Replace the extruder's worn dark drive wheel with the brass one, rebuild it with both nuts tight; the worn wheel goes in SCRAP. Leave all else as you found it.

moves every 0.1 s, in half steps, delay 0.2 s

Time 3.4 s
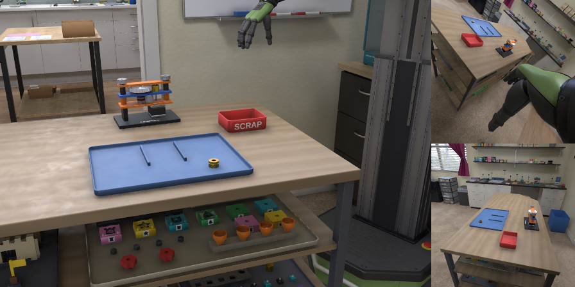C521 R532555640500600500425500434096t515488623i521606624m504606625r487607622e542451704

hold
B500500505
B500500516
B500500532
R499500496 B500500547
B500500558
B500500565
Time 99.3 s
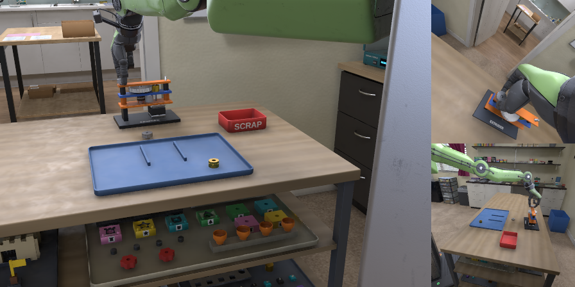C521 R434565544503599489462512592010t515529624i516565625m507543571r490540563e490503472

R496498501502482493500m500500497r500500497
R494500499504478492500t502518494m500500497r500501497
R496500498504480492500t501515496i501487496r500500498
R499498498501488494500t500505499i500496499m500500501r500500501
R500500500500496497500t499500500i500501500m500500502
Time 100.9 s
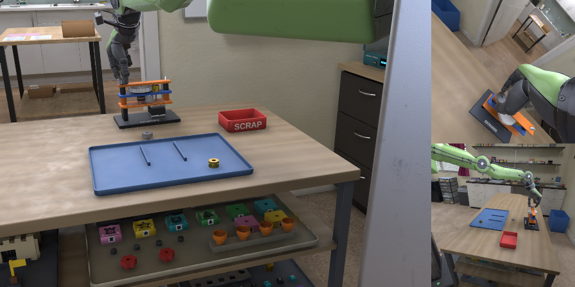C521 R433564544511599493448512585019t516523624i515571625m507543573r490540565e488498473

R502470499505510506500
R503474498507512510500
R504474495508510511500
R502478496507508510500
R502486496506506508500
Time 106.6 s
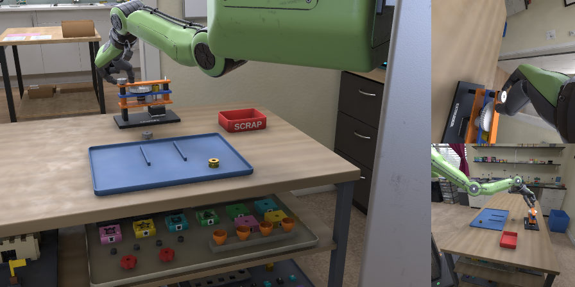C521 R434565543527584547406511533020t515523624i515572626m506543572r490540565e496527465

R502494513452588536500m500501502
R506496508461596542500
R509500506471600544500
R511502504479600548500t500503500i500495500
R511502502488596551500t500504500i500494500
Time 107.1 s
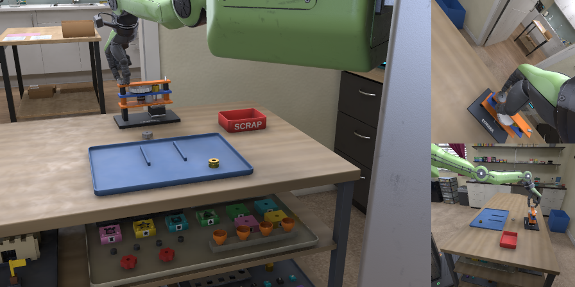C521 R433564544511599493450511586020t515523624i515572626m506544574r490540566e490510472

R513502498496588555500t500504500i500494500
R512504496504574559500t500504500i500495499
R510504493509556558500t500504500i500497500
R505502494507532540500t501504499i501495499
Rt502511497i502488496m500500497r500500498
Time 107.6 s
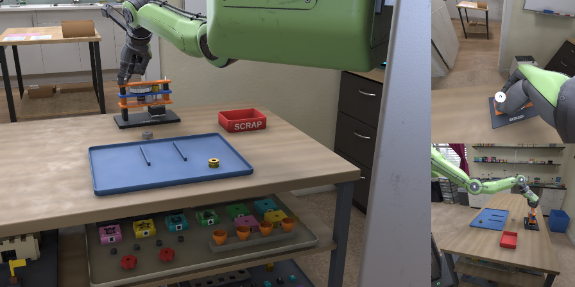C521 R435564544450586503525511596013t514527624i515565625m506544574r490540566e505532467

R494500502497488482500t503515495i503482494r500500497
R489496506492468459500t502515496m500500497
R486496505492450449500t502517495m500500497r500500497
R485496504496436448500t503519494i503483494m500500497r500500497
R486498501503424450500m500500497
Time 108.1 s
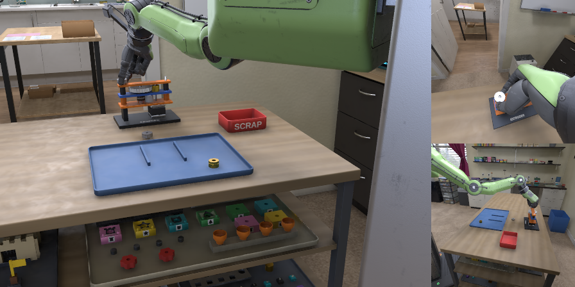C521 R434565545466594493511511599011t514528624i516562625m507544571r490540563e499525469

R486498498507414452500m500500497r500500497
R488498494515410454500i502482494m500500497
R487500490523408458500t503518495m500500497r500501497
R489502486530410460500
R492502483537414462500m500500497r500501498
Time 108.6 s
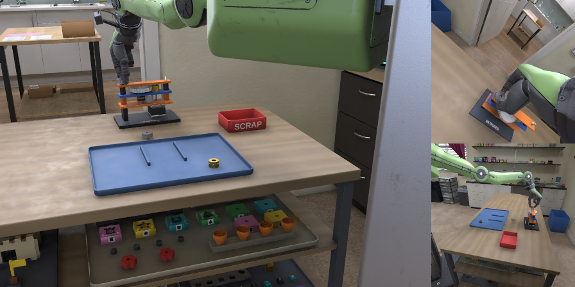C521 R434564545512599495448511585010t515529623i515563625m507544566r490540559e490510472

R495504484543422468500
R498506481545430474500t501515495m500501498r500501499
R501506482546440478500
R502508483542452483500t501510497i502486496
R502506486527470490500t501503499i501495499m500499500
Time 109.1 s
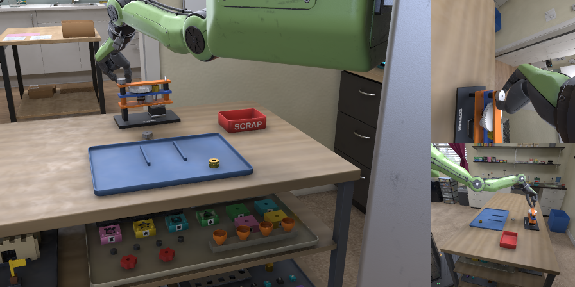C521 R433564544525581553405511529010t515530624i515564626m507545563r490542556e497529465

R502504489512488496500t500499500i500501500r500499500
R500502493503496498500t500497500i500501499
Rt500496500i500501499
R499502496t500495500i500502499
Rt500495501i500504500m500499505r500499504
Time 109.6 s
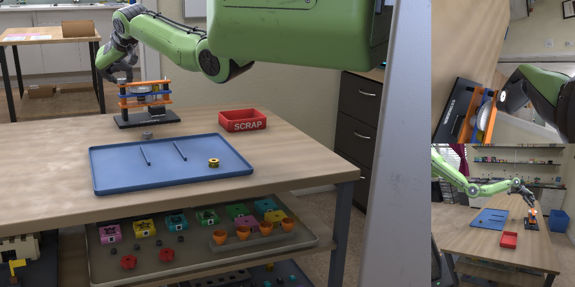C521 R433564543520572566402512517014t515527623i515568625m507544563r490541556e501534462

Ri501504500m500500507r500499507
Ri501502500m500501507r500500507
R500498503488514504500m499500506r500500505
R498494507464538512500m499500505r500500503
R497492512449560518500r500500502
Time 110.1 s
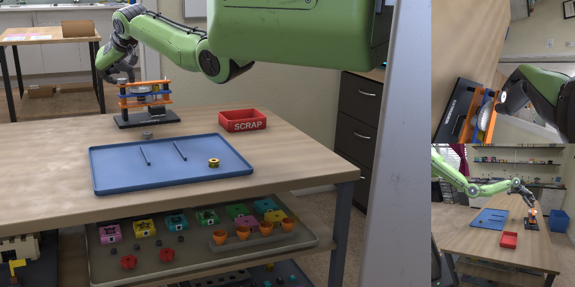C521 R434565543522575562403512520021t515522624i515572625m507544571r490540564e500533462

R498494514445574526500
R501494512450584533500
R504494509457592540500
R507498510465596544500
R510500507475600546500
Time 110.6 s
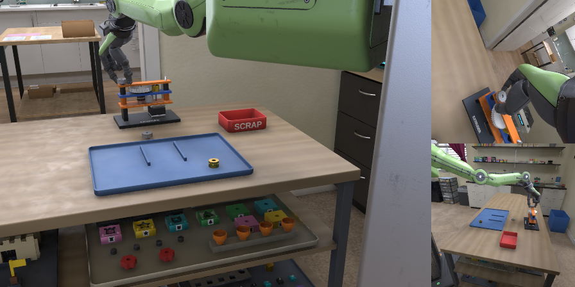C521 R433564544520598502436511576021t515522624i516572625m506544574r490540566e490511471

R510500503484598549500t500505500i499493500
R512504499492592553500i500491500
R512504496500582557500t500505500i500496500
R512504493507566562500t500502500i500496500
R510502493508544551500t500504499i500497499
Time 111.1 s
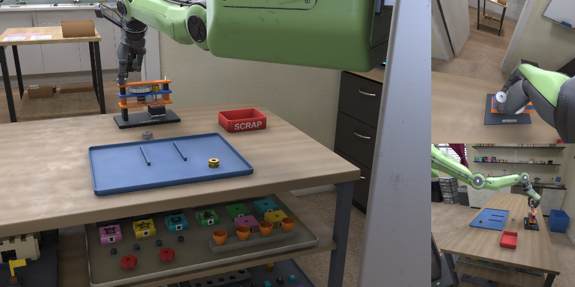C521 R434564544471595491506511599014t515526625i515566625m506544574r490540566e496520470

R505502496505520526500t501510497i501491497m500500497r500500498
R496500501499498498500t502514496i502487496r500500497
R491498504493478470500m500500497
R489496506492458453500t502514496m500500497r500500497
R486496505493442448500m500500497r500500497
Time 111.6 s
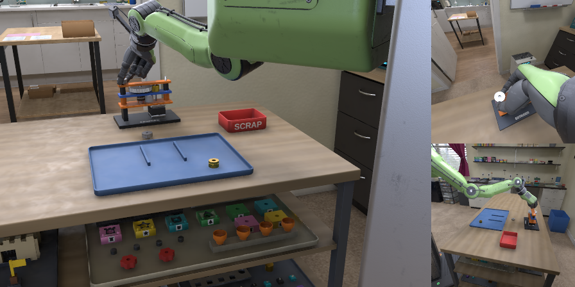C521 R435565544452588501523512596011t515528624i516563624m506544571r490540563e504531467

R485496504499428448500m500500497
R486498501506418451500m500500497r500500497
R488498497511412454500
R487500492518410457500m500500497r500501497
R489502488526408458500
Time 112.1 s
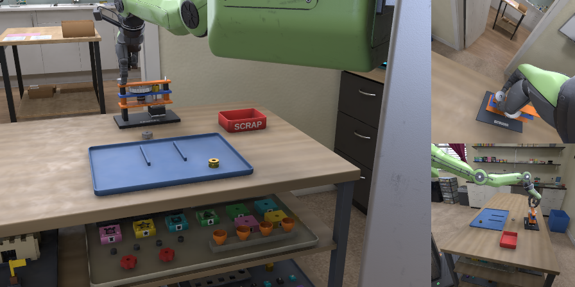C521 R434564545503599489463511592010t515529624i516564625m506544567r490541559e491511472

R492502486534412462500t502512497m500500497
R495504484539418466500m500501498r500501499
R497506482544426469500
R500506483545436476500
R500506483546444481500
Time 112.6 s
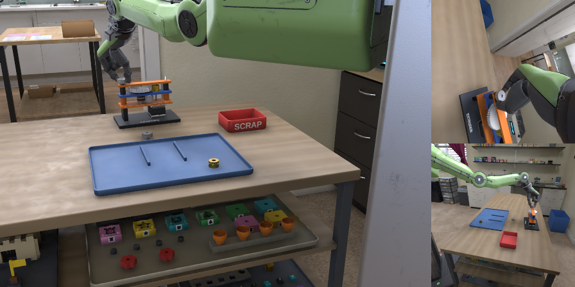C521 R433564544528591531413511548010t515530624i515565625m506545563r490542557e492518469

R501506484536460488500t500505499i501493498
R502504489518480494500t500499500i500499500
R499502496493506500500t500498500i500501500
R497498502467534510500t500497500i500501500
R497496510449558518500t501496500i501502500
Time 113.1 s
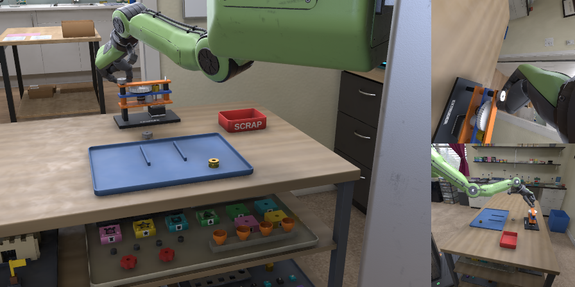C521 R433564544521574564402512519012t515529624i515568626m506545563r490542556e501534462

R500494513445574526500i501502500
R501494512450584533500t500497500m500500501r500500501
R504496509456592538500i500501500m500499505r500499505
R508496507465598544500t500498501m500498507r500498506
R510498507475602546500t500498501i500501500m500498508r500498506
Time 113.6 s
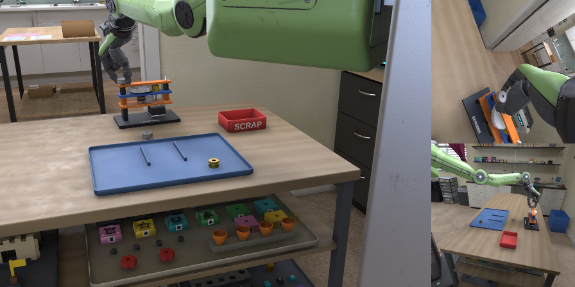C521 R433564544523597508429511569018t515525624i516570626m506545563r490542557e490515470

R511502504484598549500t500504501i500495500m500500507r500499506
R512504499492592553500t500505500r500500504
R512504496500582557500t500506500i500495500
R512504493507566562500t500502499
R510502493508544551500t500507498i500495498m500500499r500500499
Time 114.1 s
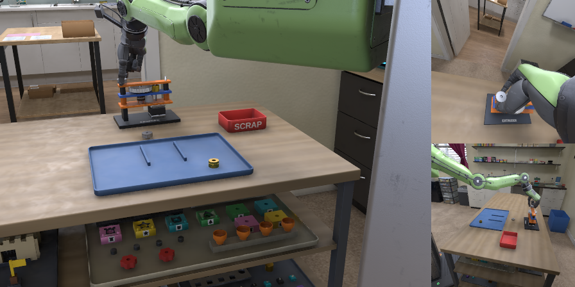C521 R434565544465593494512511599014t515526625i516566626m506544574r490540566e500526469

R503502498504520529500t501512497i501490497m500500497r500500497
R497500502499498498500t501514496i501487496
R491496504492478469500t502509498i501493498m500500497r500500497
R488496507491458452500t502511497i501493498m500500497r500500497
R486496505494442449500t502509498i501494499m500500497
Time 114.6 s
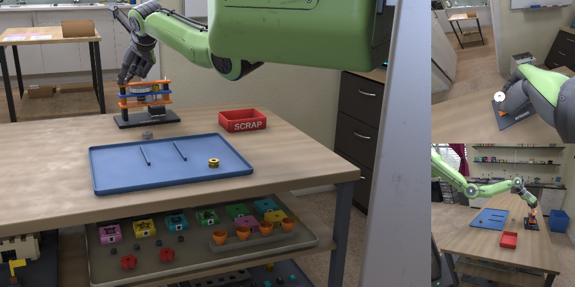C521 R435564544453588501523512597011t514528624i515563625m506544571r490540563e504531467

R487496502500430450500t502511497i501493498m500500497r500500497
R487498500504420452500t503512497i502491497m500500497
R488500497511412454500t503513497i502489497m500500497r500501497
R488500494519408456500t502513497m500500497r500501497
R490500490527408460500m500500497
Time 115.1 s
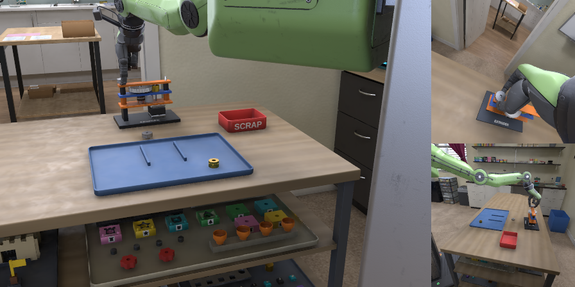C521 R434564545503599489463511592010t515529624i516564625m506544566r490541559e491511472

R490502487534414462500m500501498r500501498
R494504485539418466500
R497506482543426470500t501511497i502487496m500501499r500502499
R500506483545436476500
R501508484545446484500
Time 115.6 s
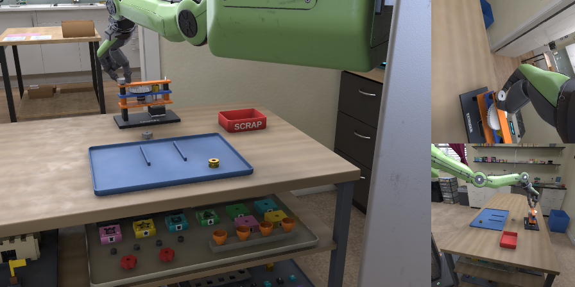C521 R433564544529589537410511543010t515530624i515566625m506545563r490542556e494523467

R502506486536460488500t500505499i501493499
R502504489520480493500t501500500i500501500r500499500
R500504493506492498500t500498500i500501500
Rt500497500i500502500
R500500497500500500500t500496500i500503500
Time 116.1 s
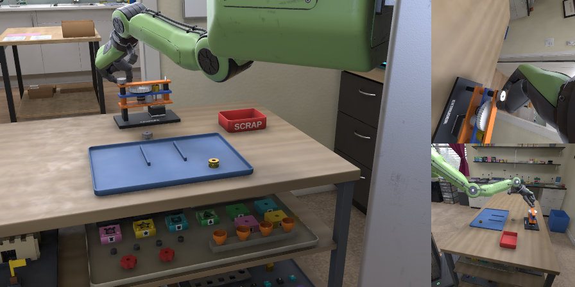C521 R433565544521573566402512517013t515529624i515568625m506545563r490543556e501534462

R502500499i500503500
Rt500496500m500499503r500499503
Rm500499506r500499505
R500500500496504501500r500497506
R498496504476524508500t500498500m500500506r500499506
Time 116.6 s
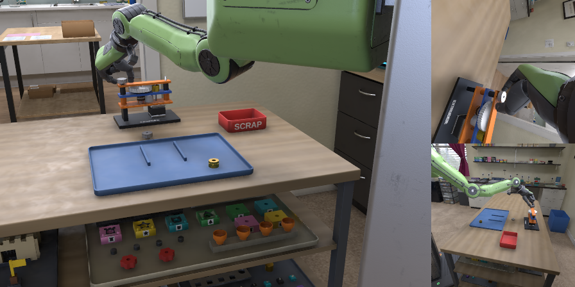C521 R433565543521573566402512517019t515524624i515571625m506544566r490542558e501534462

R497492510456550515500m500500502r500499505
R497492512447568522500m500500502
R500494513447578530500m500500502r500500502
R503496510452588536500
R506496508461596542500m500500502
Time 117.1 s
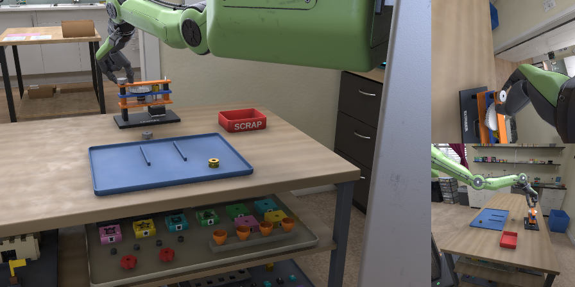C521 R433564544528592527415511551021t514522624i515572625m506544570r490540565e493522467

R509498508471600544500m500500502
R511502504479600548500t500503500i500495500m500500502
R511502502488596551500t500504500i500494500
R510502497496586555500i500494500
R511504494504574559500t500504501i500495500
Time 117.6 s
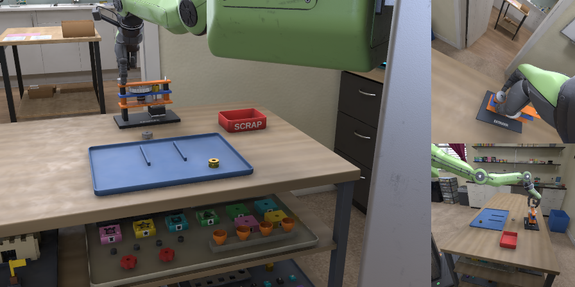C521 R434564544483598487491511599017t515524624i515568626m507543574r490540566e495518471

R511506492509556558500t500503500
R508502494507532540500t500504500i500498500
R502500499502510513500t501504499i501494499
R492500503497488482500t501508498i502489497m500500498r500500498
R488498504490468460500t502510497i502489496m500500497r500500497
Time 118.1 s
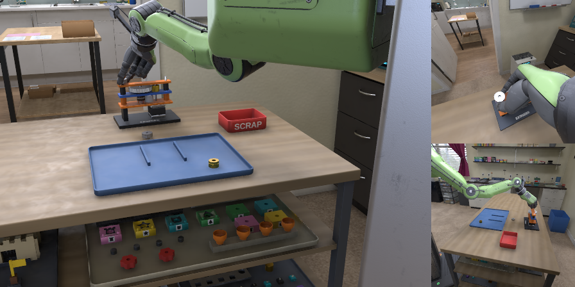C521 R435564544444583506529512595012t514527625i515565626m507544574r490540566e507534466

R486496505492450449500t501508498i501492498m500500497
R485496504496436448500t501510498i501491498m500500497r500500497
R487496500503424450500t502512497i502489497m500500497r500500497
R488498497508414454500t502513497i502487496m500500497
R488500494515410456500t502513496i502485495m500500497r500500497
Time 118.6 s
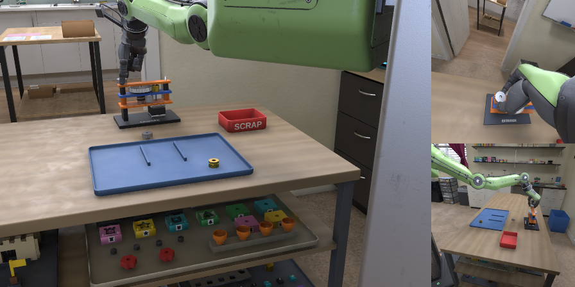C521 R434564545482598487492511599011t514528624i515564626m507544570r490540562e496520471

R488500491523408458500m500500497
R490502487530410460500m500500497r500501497
R492502483537414462500t501512497m500500497
R497504482542420466500
R498506481546428471500m500501498r500501499
